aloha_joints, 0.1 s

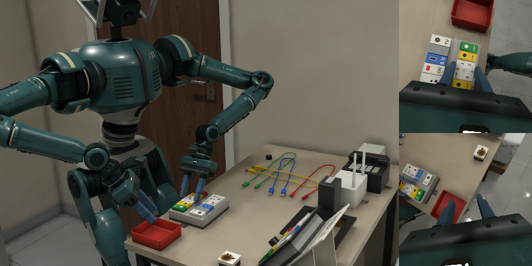R joints 90 71 -120 125 -116 32 14, 402 -205 127, 37 44 -82, 76 -65 -1, 50. L joints 66 42 -111 125 -140 39 21, 299 25 54, 12 -56 -82, -98 -19 -1, 43. Torso joints 418. Base. Camera 1262 -824 691, -69 65 -32, 70 71 -6
[1.157, 0.736, -1.940, 2.176, -2.448, 0.673, 0.361, 0.40, 1.577, 1.247, -2.092, 2.188, -2.027, 0.551, 0.239, 0.45, 0.418, 0.000, 0.000, 0.000]

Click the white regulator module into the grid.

[1.136, 0.724, -1.962, 2.129, -2.464, 0.635, 0.347, 0.31, 1.575, 1.243, -2.094, 2.181, -2.022, 0.547, 0.234, 0.45, 0.419, 0.000, 0.000, 0.000]
